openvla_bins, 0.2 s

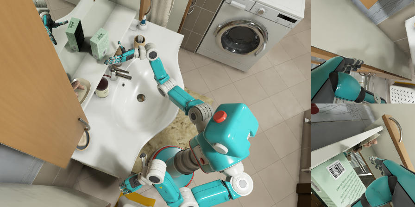R -180 -217 903, -88 -47 -2, -44 84 -33, 63, tips 10 -20 75, 16 89 70, 3 94 74, -11 90 70, -24 79 60. L -93 293 817, -15 37 92, 90 -34 28, 63, tips 10 8 81, 14 -69 82, 3 -70 83, -8 -70 80, -19 -69 68. Camera 1162, 15 -37 -92

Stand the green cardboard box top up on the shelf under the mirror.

150 139 125 128 129 128 255 128 128 128 128 128 128 128 128 128 128 128 128 128 128 128 128 128 128 128 128 128 255 128 128 128 128 128 128 128 128 128 128 128 128 128 128 128
